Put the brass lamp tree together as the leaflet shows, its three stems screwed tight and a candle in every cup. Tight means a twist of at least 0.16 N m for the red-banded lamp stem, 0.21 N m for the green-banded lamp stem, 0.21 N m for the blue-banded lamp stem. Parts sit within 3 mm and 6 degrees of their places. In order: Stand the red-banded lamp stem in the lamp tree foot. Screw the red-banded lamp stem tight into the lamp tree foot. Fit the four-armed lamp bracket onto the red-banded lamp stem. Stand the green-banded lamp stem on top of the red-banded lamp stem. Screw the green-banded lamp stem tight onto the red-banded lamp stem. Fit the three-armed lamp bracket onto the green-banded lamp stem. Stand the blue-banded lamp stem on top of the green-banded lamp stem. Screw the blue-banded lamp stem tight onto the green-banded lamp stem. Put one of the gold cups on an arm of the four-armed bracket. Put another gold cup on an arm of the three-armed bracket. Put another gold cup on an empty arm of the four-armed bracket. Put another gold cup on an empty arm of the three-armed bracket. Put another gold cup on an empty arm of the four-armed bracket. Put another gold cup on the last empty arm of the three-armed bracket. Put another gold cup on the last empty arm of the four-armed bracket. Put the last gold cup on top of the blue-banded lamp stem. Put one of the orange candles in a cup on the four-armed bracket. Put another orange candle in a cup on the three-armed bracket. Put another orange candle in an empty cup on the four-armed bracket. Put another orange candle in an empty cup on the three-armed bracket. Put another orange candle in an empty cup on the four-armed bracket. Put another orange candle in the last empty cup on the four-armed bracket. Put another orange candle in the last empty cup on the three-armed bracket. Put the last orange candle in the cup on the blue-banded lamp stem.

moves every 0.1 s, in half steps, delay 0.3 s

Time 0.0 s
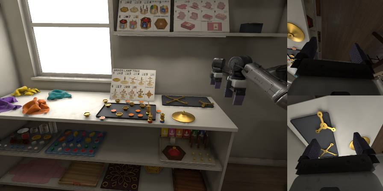C520 R642589558500600500493500400094e700577605 L612572438500600500493500400094e652559376

hold
R508500482e497492501 L505512485e509498480
R520502454e490478499 L511532460e521492448
R534504423e482468496 L521550429e541482415
R544506399e470458490 L531558407e560470396
R551506386e458448482 L540558393e572480391
R551506384e447446470 L544554388e576502399
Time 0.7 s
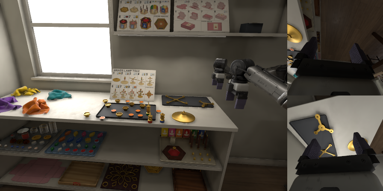C520 R646590550500600500493500400094e698573605 L614578431500600500493500400094e656558366

R553506385e437458456 L548546387
R551506384e429468441 L550542388
R552506382e423482426 L552536387
R552506382e422494413 L553534385
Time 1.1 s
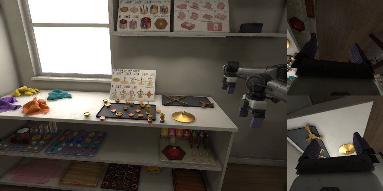C520 R656591526500600501493501400094e687563599 L623589407500600500493500400094e673557344

R552508382 L555536385
R552504382 L556534388
R545506395 L550530401
R536506417e456474416 L539524420
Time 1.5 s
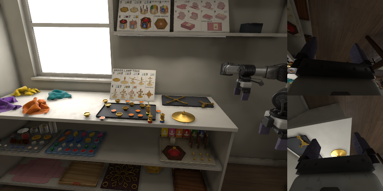C520 R667592501500600500493500400094e670561581 L634597383500600500493500400094e694558328

R523502451e475468448 L525514451
R508500482e491478482 L510506482
Re499496497 Le504504499
hold
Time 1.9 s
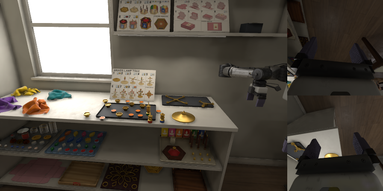C520 R675594482500600500493500400094e660557562 L643602365500600500493500400094e711557321

hold
hold
hold
R500498500
